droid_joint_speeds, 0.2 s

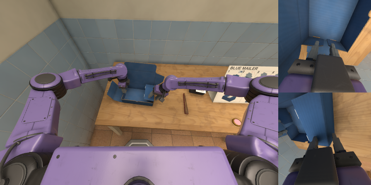R joints 100 45 56 108 -66 -47 73, 467 -107 89, 5 40 -91, -12 -91 -41, 49. L joints 89 27 71 83 -64 -84 -18, 545 114 84, 0 1 -100, -99 13 0, 39. Torso joints 778. Base. Head 0 57. Camera 117 -1 700, 54 0 -84, 0 -100 0

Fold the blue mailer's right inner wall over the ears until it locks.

[0.04, -0.32, -0.08, -0.35, 0.58, -0.62, 0.05, 0.47, 0.00, -0.01, 0.00, -0.02, 0.01, 0.00, -0.01, 0.58, -0.001, 0.000, 0.000, 0.00, 0.00, 0.00]
